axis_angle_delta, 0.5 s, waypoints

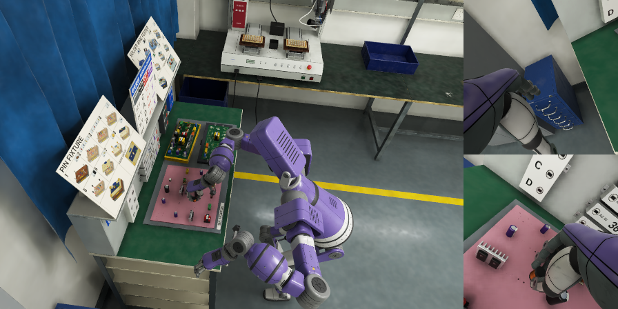R 551 -21 78, 0 0 -100, 100 -5 0, 13, tips 15 32 124, 24 59 126, 6 61 125, -10 41 60. L 420 380 197, 0 0 -100, -97 -26 0, 96, tips 15 12 123, 21 -106 124, 4 -106 125, -13 -107 122. Base. Camera 373 950 1480, 1 -68 -73, -100 -7 6

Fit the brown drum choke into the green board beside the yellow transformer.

right position: -1.3 -11.3 2.0; rotation: 0.25 0.97 -0.02 0.1; gripper: 0.0; thumb: 0.2 1.1 -0.3; index: -0.2 -0.7 -0.2; middle: 0.0 -0.5 -0.1; ring: 0.0 0.1 -0.4
left position: 0.0 0.0 0.1; rotation: -0.42 0.90 -0.08 0.1
base: 0.0 0.1 0.0
